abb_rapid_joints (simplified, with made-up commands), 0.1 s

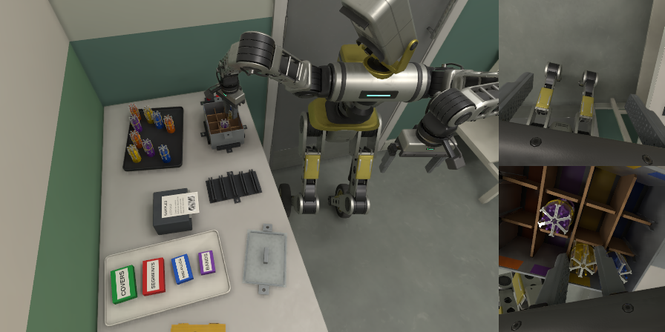R joints 145 32 77 135 67 46 -117, -11 -476 79, 0 0 -100, -72 -69 0, 31. L joints 127 10 -96 79 -54 97 -111, 403 -7 300, 0 0 -100, 0 -100 0, 110. Torso joints 330. Base. Camera 852 -421 934, -58 1 -81, 0 100 1
T_ROB_R: MoveAbsJ [144.6,32.1,77.3,134.9,66.8,45.7,-116.7], v10, fine, tool0;
T_ROB_R: g_MoveTo 30.8;
T_ROB_L: MoveAbsJ [126.9,9.8,-96.2,78.9,-54.4,97.4,-110.6], v10, fine, tool0;
T_ROB_L: g_MoveTo 110.0;
Set_torso [329.7];
Set_base [0.0,0.0,0.0];

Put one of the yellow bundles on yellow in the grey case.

T_ROB_R: MoveAbsJ [144.6,31.9,77.2,134.9,66.6,45.9,-116.6], v10, fine, tool0;
T_ROB_R: g_MoveTo 45.8;
